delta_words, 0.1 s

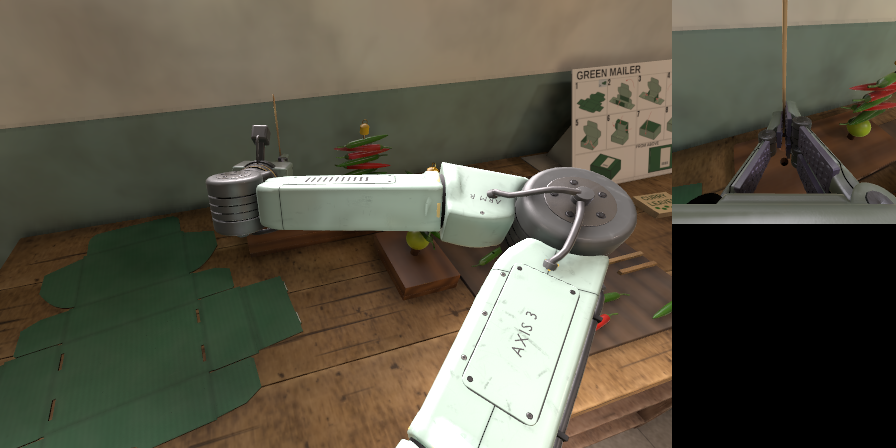R -108 332 564, 6 34 94, 100 0 -7, 2. Base. Camera 1358, 0 65 76, 100 0 0

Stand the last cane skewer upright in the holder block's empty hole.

R right 1 down 12 away 1 close 2 B500500500
